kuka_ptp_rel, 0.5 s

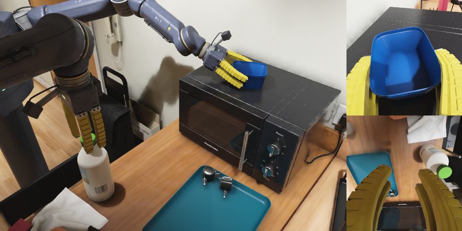R joints 127 50 -110 89 -110 124 -54, 580 -379 1280, 0 0 -100, -75 67 0, 45. L joints 106 13 -121 61 59 -34 -93, 956 85 1215, 90 -15 -40, -17 -99 0, 90. Camera 861 -839 1738, -14 78 -62, 99 17 -1

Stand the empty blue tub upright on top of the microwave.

R: GRIP(43.9)
L: PTP_REL {A1 0.01, A2 0.03, A3 0.00, A4 0.05, A5 -0.04, A6 -0.11, A7 0.12}
L: GRIP(110.2)
